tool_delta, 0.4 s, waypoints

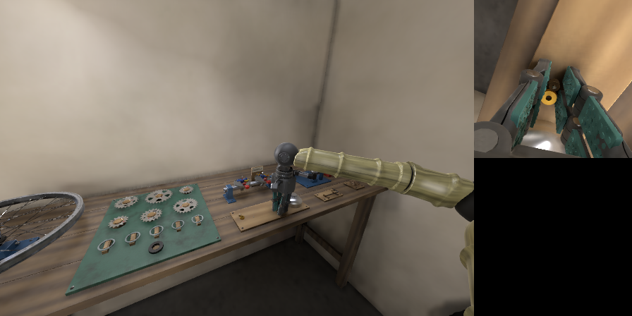R 178 410 548, 0 100 0, -56 0 83, 18. Base. Head -12 19. Camera 437, 0 33 94, 100 0 0

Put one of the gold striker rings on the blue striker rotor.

R501502480500500500494 B500500500 E501500
